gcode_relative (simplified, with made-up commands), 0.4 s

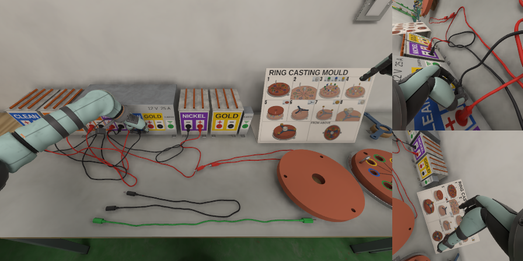R 471 -410 343, 11 -27 -96, 93 36 0, 61, tips 13 -11 103, 13 89 104, 5 37 63. L 623 240 46, 32 22 -92, -7 97 21, 0, tips 20 -31 89, 15 -48 92, 6 -38 52. Base. Head 0 34. Camera 184 -1 507, 70 0 -72, 0 -100 0

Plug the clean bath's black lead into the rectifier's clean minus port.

T1 G91 G1 X-0.4 Y0.0 Z0.2 A0.0 B0.0 C0.0 S60.5
T2 G91 G1 X-11.8 Y-0.5 Z-0.2
T2 M100 (thumb) -4.4 14.2 13.8
T2 M100 (index) -4.1 -11.3 14.2
T2 M100 (middle) 0.0 0.0 -2.1
